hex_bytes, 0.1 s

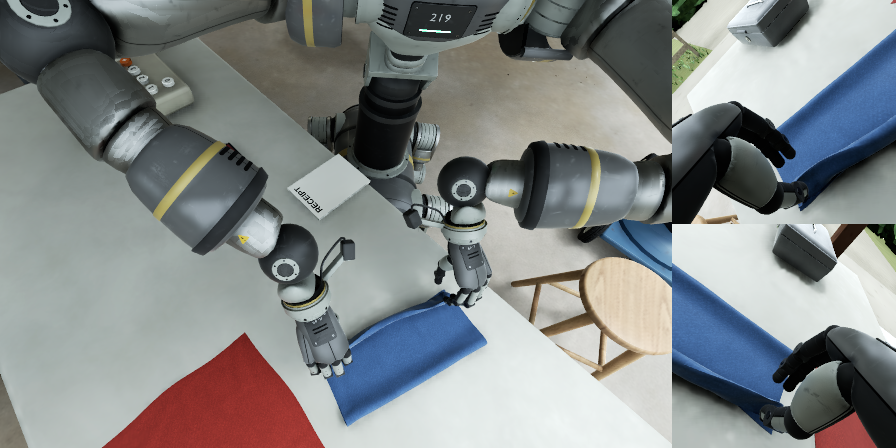R 22 528 84, 8 100 4, 40 1 -92, 22, tips 13 22 104, 17 57 105, 4 57 105, -11 57 102, -23 59 92. L 214 529 178, -7 100 -4, -40 1 92, 22, tips 13 -22 105, 18 -56 105, 4 -57 105, -10 -57 102, -23 -59 92. Camera 595, 4 87 50, 100 -4 0

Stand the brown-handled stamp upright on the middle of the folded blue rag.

800800800800800800A8D7F37CF80D80184280D8018168028017F27F3800800800800800800800800800B80800800800800800800800800800800800800800800800
